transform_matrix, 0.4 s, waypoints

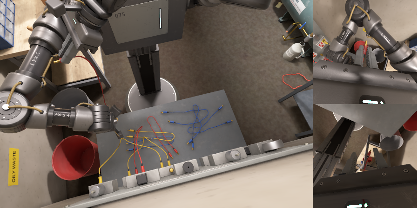R 352 -222 239, -45 -4 -89, 53 -81 -23, 45. L 320 -222 679, 20 -76 -62, -97 -26 0, 10. Base. Camera 649 -34 1078, -33 4 -94, 22 97 -4
right matrix: 0.720 0.532 -0.446 0.352 0.580 -0.814 -0.037 -0.222 -0.382 -0.232 -0.894 0.239; gripper: 0.045
left matrix: 0.161 -0.965 0.205 0.320 -0.594 -0.261 -0.761 -0.222 0.788 0.001 -0.616 0.679; gripper: 0.010
base: 0.000 0.000 0.000

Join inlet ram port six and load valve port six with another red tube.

right matrix: 0.632 0.347 -0.693 0.349 0.234 -0.938 -0.256 -0.147 -0.739 0.000 -0.674 0.239
left matrix: 0.161 -0.966 0.204 0.320 -0.594 -0.260 -0.762 -0.221 0.788 0.001 -0.615 0.680; gripper: 0.000
